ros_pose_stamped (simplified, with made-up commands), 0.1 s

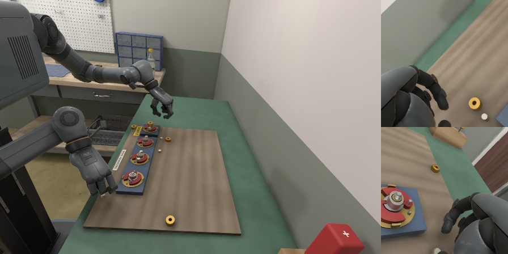R 354 -116 44, 2 -1 -100, 70 -71 2, 14, tips 18 25 108, 26 67 109, 6 44 75, -13 40 66. L 499 246 109, 0 0 -100, -96 29 0, 5, tips 17 -31 107, 25 -62 109, 6 -43 74, -13 -40 67. Base. Camera 558 -513 512, 8 86 -51, 99 -4 10
right_pose: {position: {x: 0.3544, y: -0.1164, z: 0.0441}, orientation: {x: 0.925, y: 0.381, z: 0.007, w: 0.009}}
right_gripper: {position: 0.0136}
right_thumb: {thumb_x: 0.0176, thumb_y: 0.0254, thumb_z: 0.1077}
right_index: {index_x: 0.0258, index_y: 0.0672, index_z: 0.1090}
right_middle: {middle_x: 0.0056, middle_y: 0.0438, middle_z: 0.0747}
right_ring: {ring_x: -0.0131, ring_y: 0.0404, ring_z: 0.0664}
left_pose: {position: {x: 0.4994, y: 0.2458, z: 0.1091}, orientation: {x: -0.596, y: 0.803, z: 0.000, w: 0.001}}
left_gripper: {position: 0.0048}
left_thumb: {thumb_x: 0.0173, thumb_y: -0.0311, thumb_z: 0.1074}
left_index: {index_x: 0.0253, index_y: -0.0616, index_z: 0.1089}
left_middle: {middle_x: 0.0056, middle_y: -0.0433, middle_z: 0.0745}
left_ring: {ring_x: -0.0131, ring_y: -0.0405, ring_z: 0.0665}
base: {forward: 0.0000, left: 0.0000, turn_left: 0.000}

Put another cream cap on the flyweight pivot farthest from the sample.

right_pose: {position: {x: 0.3497, y: -0.1235, z: 0.0330}, orientation: {x: 0.932, y: 0.363, z: 0.003, w: 0.010}}
right_thumb: {thumb_x: 0.0177, thumb_y: 0.0252, thumb_z: 0.1076}
right_index: {index_x: 0.0253, index_y: 0.0674, index_z: 0.1083}
right_middle: {middle_x: 0.0056, middle_y: 0.0438, middle_z: 0.0748}
right_ring: {ring_x: -0.0132, ring_y: 0.0404, ring_z: 0.0665}
left_pose: {position: {x: 0.4997, y: 0.2461, z: 0.1081}, orientation: {x: -0.596, y: 0.803, z: -0.001, w: 0.001}}
left_gripper: {position: 0.0050}
left_thumb: {thumb_x: 0.0173, thumb_y: -0.0306, thumb_z: 0.1079}
left_index: {index_x: 0.0250, index_y: -0.0615, index_z: 0.1088}
left_middle: {middle_x: 0.0056, middle_y: -0.0433, middle_z: 0.0746}
left_ring: {ring_x: -0.0132, ring_y: -0.0404, ring_z: 0.0666}
base: {forward: -0.0001, left: 0.0000, turn_left: 0.000}
